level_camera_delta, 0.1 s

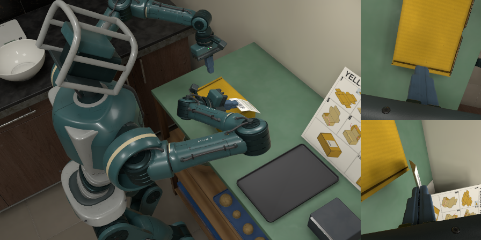R 83 1078 1021, 76 47 46, 40 -88 24, 0. L 11 1080 1216, 10 98 -14, -85 1 -53, 0. Base. Camera 1243, -7 74 66, 100 10 0

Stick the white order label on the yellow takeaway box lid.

R466502541501500497499 L500500500500500500501 B500500500
